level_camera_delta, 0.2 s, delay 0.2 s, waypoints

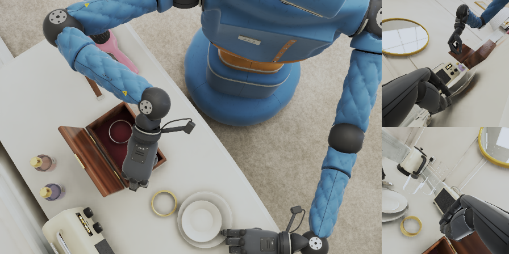R -119 956 10, -11 94 -33, -31 -35 -88, 0, tips 17 41 122, 24 51 124, 6 50 123, -14 42 56. L 96 1055 -138, -70 71 -4, 71 70 -6, 0, tips 17 -39 123, 24 -54 124, 6 -45 65, -13 -42 58. Camera 1078, 0 99 15, 100 0 0

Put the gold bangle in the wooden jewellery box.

R500500500t500499500i500498499m500502501r500500501 L500500500501499500500t502493498i500505498m500500500r500500500
